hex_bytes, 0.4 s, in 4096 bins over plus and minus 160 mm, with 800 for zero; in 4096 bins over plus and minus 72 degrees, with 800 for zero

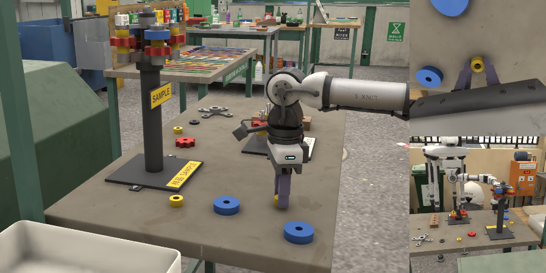R 152 395 771, 1 100 -1, -2 1 100, 26. Base. Camera 1265, 0 33 94, 100 0 0

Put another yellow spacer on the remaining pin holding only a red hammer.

749A885B97FE80287ADA9800800800
